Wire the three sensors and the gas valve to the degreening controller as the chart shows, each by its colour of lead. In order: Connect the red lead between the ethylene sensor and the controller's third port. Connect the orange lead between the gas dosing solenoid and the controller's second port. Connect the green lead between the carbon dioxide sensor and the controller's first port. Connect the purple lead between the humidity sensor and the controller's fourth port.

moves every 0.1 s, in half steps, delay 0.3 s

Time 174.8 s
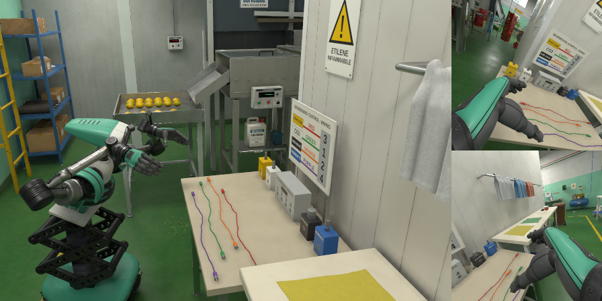C521 R431639581584553504526465410096t515488623i521606624m504606625r487607622l472604602e323654552 L433654694548541423414506450096t515512623i521394624m504394625r487393622l472396602e388692783

hold
R498496500 L498494500
R496484500e498488498 L496484500e502496492
R494472500500500498500e496474498 L494472500500500498500e498488490
R492460500e490456500 L494460500e488476492
R494456502e488442502 L494456500e484468494
R496444502e486430506 L496446500e484460490
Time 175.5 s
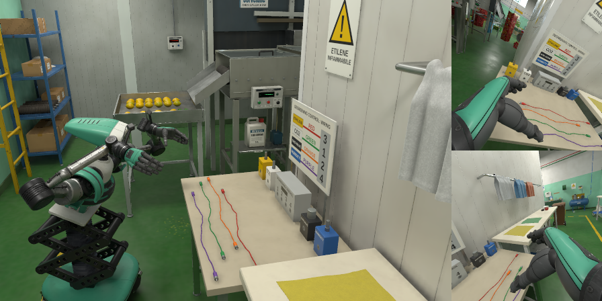C521 R431635581585553504526465410096t515488623i521606624m504606625r487607622l472604602e322651551 L432651694548541422414506450096t515512623i521394624m504394625r487393622l472396602e389690781

R498440500500500500500e486426508 L498442500500500500500e488456488
R498444500e486430508 L500444500e488458490
R500452500e488436506 L500452500e484460494
R500456500e488438506 L500458500e482462496
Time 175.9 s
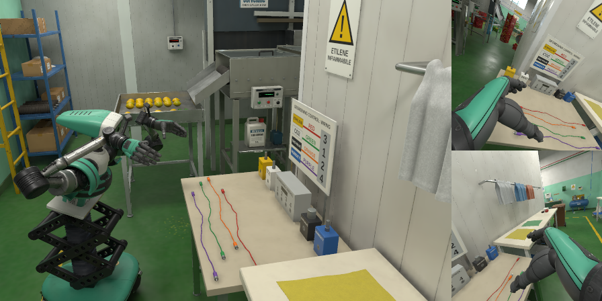C521 R430624581585553504526465410096t515488623i521606624m504606625r487607622l472604602e320638552 L431640695548541422414506450096t515512623i521394624m504394625r487393622l472396602e386682779

R500458500e488442504 L500460500e482464496
R498458500e490442504 L500458500e484462496
R500458500e490442504 L500458500e482462496
R500458500e490440506 L500458500e482462496
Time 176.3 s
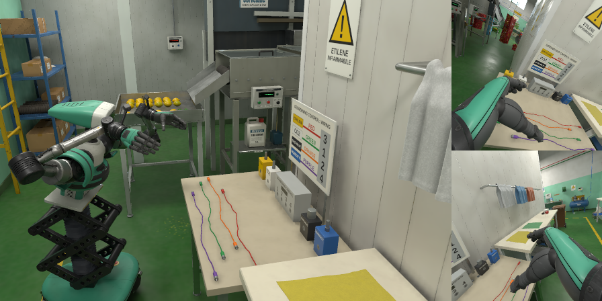C521 R430615581585553504526465410096t515488623i521606624m504606625r487607622l472604602e317625554 L431630695548541422414506450096t515512623i521394624m504394625r487393622l472396602e383674778

R500460500e490440506 L500460500e482462496
R500458500e492442506 L500458500e484462494
R500458500e494444504 L500460500e484464494
R502458500e494444504 L502460500e486462494
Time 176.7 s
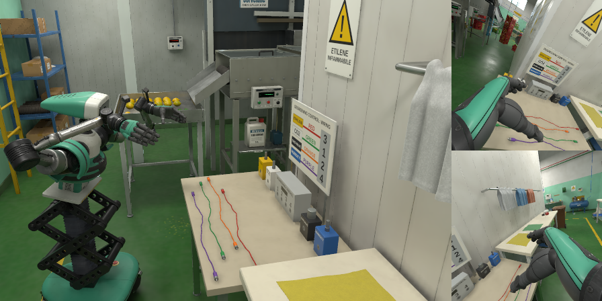C521 R430606581585553504526465410096t515488623i521606624m504606625r487607622l472604602e315613555 L431621695548541422414506450096t515512623i521394624m504394625r487393622l472396602e379666777

R502460500e494444506 L502460498e488464492
R502460500e494446506 L500458500e490464490
R500460500e496448504 L500460500e490466492
R500462500e496450504 L500462500e488466492
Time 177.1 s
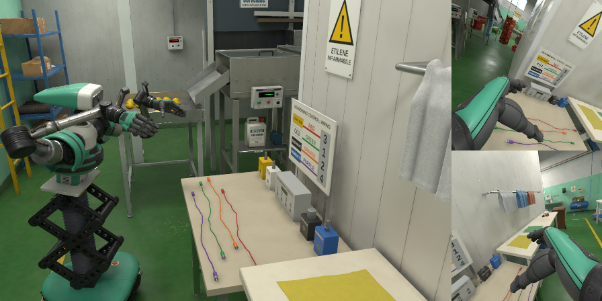C521 R430598581585553504526465410096t515488623i521606624m504606625r487607622l472604602e314601556 L432613694548541422414506450096t515512623i521394624m504394625r487393622l472396602e376659775

R500458500e498450504 L502460500e490466490
R502460500e498450504 L502462500e490468488
R502462500e500452502 L502462500502500500500e492468486
R502466498500500502500e500454502 L502464498e490470486
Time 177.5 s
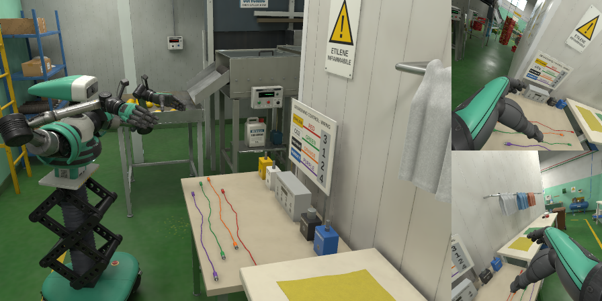C521 R430589581585553504526465410096t515488623i521606624m504606625r487607622l472604602e313590557 L432605694548541422414506450096t515512623i521394624m504394625r487393622l472396602e374652773

R502470498e500456500 L502470498e488474488
R502480500e502468500 L502482500500500502500e490488486
R502492502e504488498 Le496502484
hold
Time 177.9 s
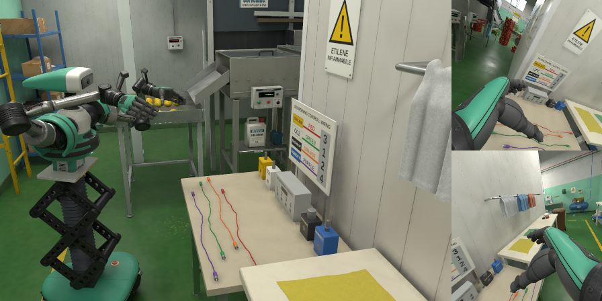C521 R431582581584553504526465410096t515488623i521606624m504606625r487607622l472604602e313581557 L433598694548541423414506450096t515512623i521394624m504394625r487393622l472396602e372646771

hold
L500496498
hold
R498498500
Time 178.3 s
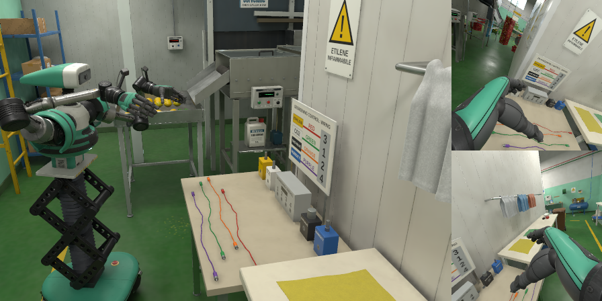C521 R431582581584554504526465410096t515488623i521606624m504606625r487607622l472604602e313579557 L433597695548542423414506450096t515512623i521394624m504394625r487393622l472396602e372646769

B502499501
B505496502
B510491504
B514487506
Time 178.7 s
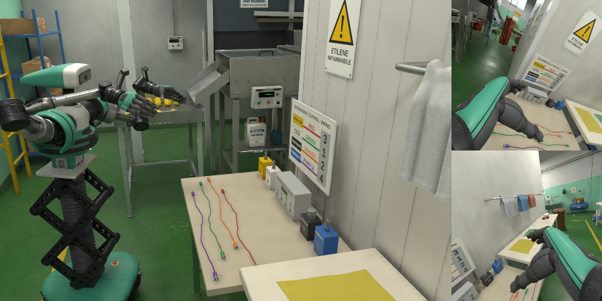C521 R431582581585553504526465410096t515488623i521606624m504606625r487607622l472604602e314579557 L433597694548542423414506450096t515512623i521394624m504394625r487393622l472396602e372646769

L504500494 B519484508
B523480510
B527477512
B531474513
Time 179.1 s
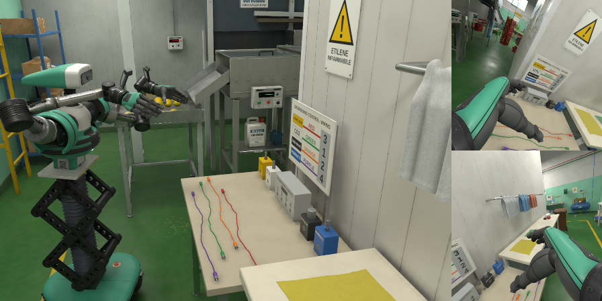C521 R438582578584553505528465411096t515488623i521606624m504606625r487607622l472604602e321579552 L437597691549542423414506448096t515512623i521394624m504394625r487393622l472396602e376646765

B535471514
B538468516
B540466517
B542464518
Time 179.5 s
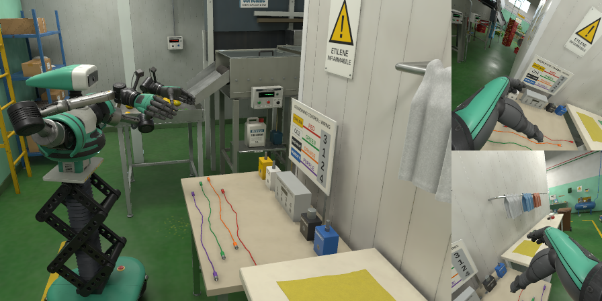C521 R453581572584553508531465412096t515488623i521606624m504606625r487607622l472604602e337579541 L448597685552541425416506445096t515512623i521394624m504394625r487393622l472396602e384646756

B545462519
B546461520
B547460520
B548460520
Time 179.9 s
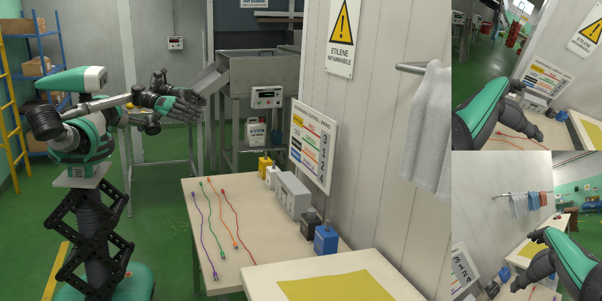C521 R474581564584553512535465413096t515488623i521606624m504606625r487607622l472604602e360579527 L464597677556542428419506441096t515512623i521394624m504394625r487393622l472396602e396646744

B548460520
B547461520
B546461520
B545462519
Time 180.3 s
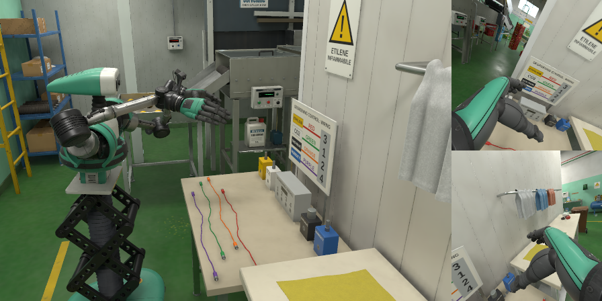C521 R499582556583553517540465415096t515488623i521606624m504606625r487607622l472604602e387579513 L483597668559542431423506437096t515512623i521394624m504394625r487393622l472396602e411646732

B543464518
B541466517
B538468516
B534470515
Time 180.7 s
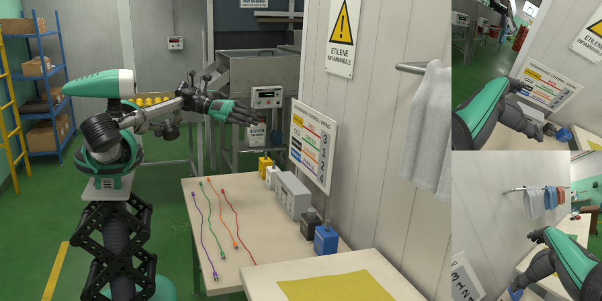C521 R523582550582553522545465418096t515488623i521606624m504606625r487607622l472604602e413579502 L500597661563542435426506433096t515512623i521394624m504394625r487393622l472396602e425646721

B531474513
B528477511
B524480510
B519483509
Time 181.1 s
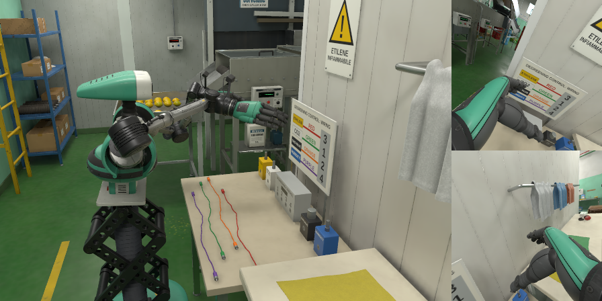C521 R542582547581554525548465420096t515488623i521606624m504606625r487607622l472604602e434579493 L515597657566542437429506429096t515512623i521394624m504394625r487393622l472396602e437646713

B515487507
B510491504
B505495502
R495496503
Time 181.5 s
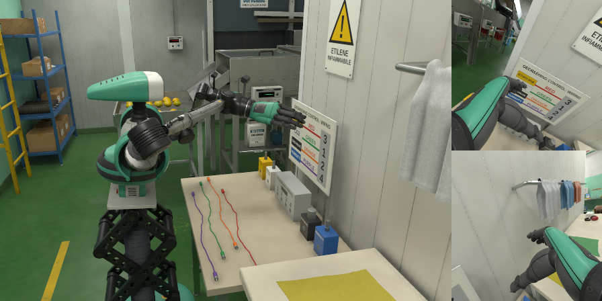C521 R554582545580554527550465421096t515488623i521606624m504606625r487607622l472604602e447579489 L523597654567542439431506428096t515512623i521394624m504394625r487393622l472396602e443646709

hold
hold
hold
hold
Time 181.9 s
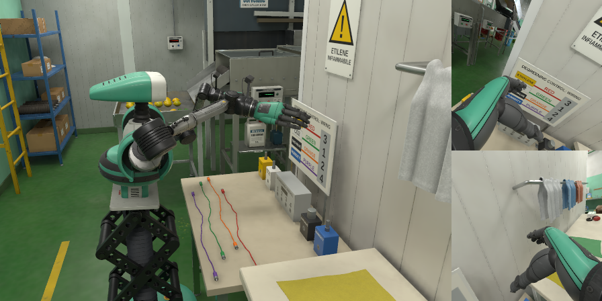C521 R555581545580553527551465421096t515488623i521606624m504606625r487607622l472604602e449579488 L524597654568542439431506427096t515512623i521394624m504394625r487393622l472396602e445646708

hold
hold
hold
E499508
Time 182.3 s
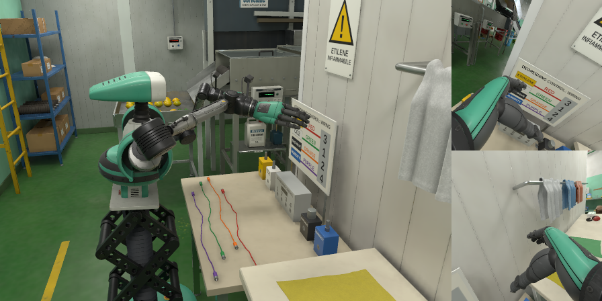C521 R555582545580553527551465421096t515488623i521606624m504606625r487607622l472604602e448579488 L524597654568542439431506427096t515512623i521394624m504394625r487393622l472396602e445646708

E495532
E491566
E486600
E483622
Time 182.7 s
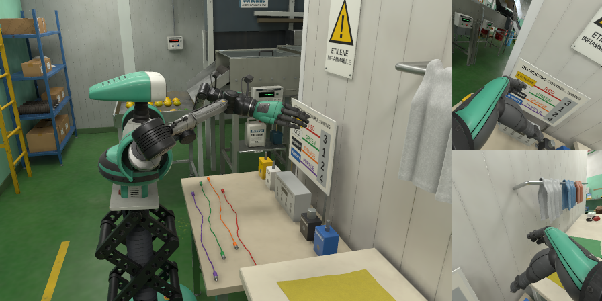C521 R555581545580553527551465421096t515488623i521606624m504606625r487607622l472604602e448579488 L524597654568542439431506427096t515512623i521394624m504394625r487393622l472396602e445646708

E481628
E483615
E488585
hold
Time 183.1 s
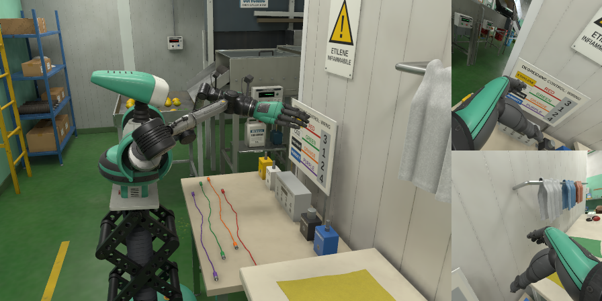C521 R555581545580553527551465421096t515488623i521606624m504606625r487607622l472604602e448579488 L524597654568542439431506427096t515512623i521394624m504394625r487393622l472396602e445646708

hold
hold
hold
hold
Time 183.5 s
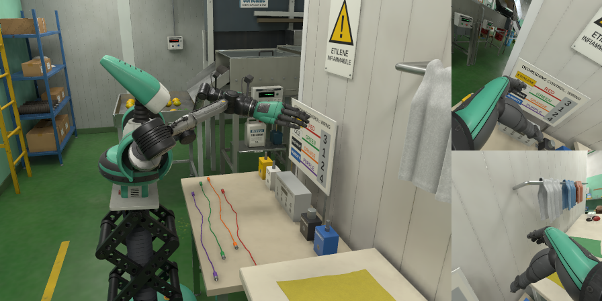C521 R555582545580553527551465421096t515488623i521606624m504606625r487607622l472604602e448579488 L524597654568542439431506427096t515512623i521394624m504394625r487393622l472396602e445646708

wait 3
Li498500500m500512501r500507501l500501500
Li496500500m500543488r500533498l502518507
Li495500500m501559464r502562474l505549500
Lm502546454r502556453l507563475
Li498500500m502521464r503533451l505546453
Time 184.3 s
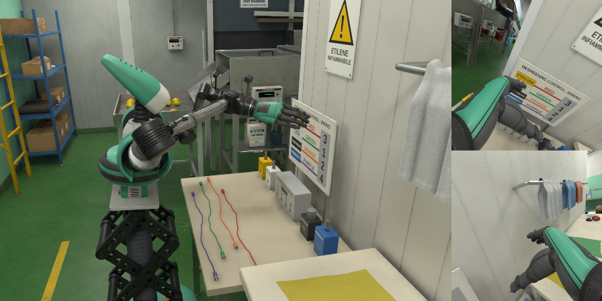C521 R555581545580553527551465421096t515488623i521606624m504606625r487607622l472604602e448579488 L524597654568542439431506427096t515512623i520394624m504400626r487397622l472397603e445646708

Lm501505484r502508471l503518460
Lm501502493l500501479
Lm500501495l501500496
Rm500499500 Lr500499496l501499496
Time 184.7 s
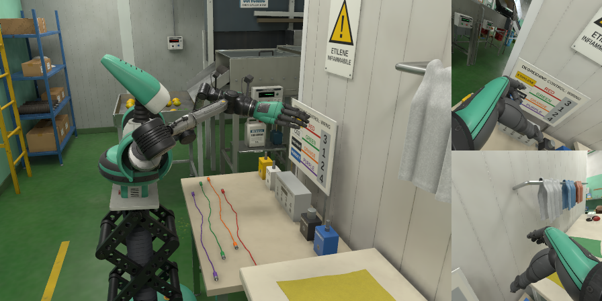C521 R555581545580553527551465421096t515488623i521606624m504606625r487607622l472604602e448579488 L524597654568542439431506427072t515512623i516396624m506455580r490460575l478463572e445646708

Ri498500500m500488501r500494501l500499500
Ri496500500m500457488r500467498l502482507 Lr500500498l500500499
Ri495500500m502442464r502438474l505451500 Lr500500499l500500499
Rm502455454r502444453l507437475
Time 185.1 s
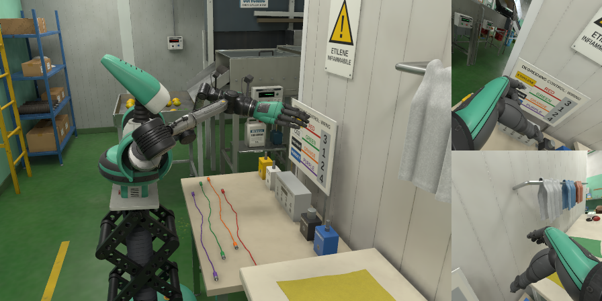C521 R555581545580553527551465421096t515488623i521606624m504606625r487607622l472604602e448579488 L524597654568542439431506427072t515512623i516395624m506457574r490460568l479461561e445646708

Ri498500500m502479464r503467451l505454453
Rr502492471l503482460
Rm500498493l500499479
Rm500499495l501500496 Ll500500501
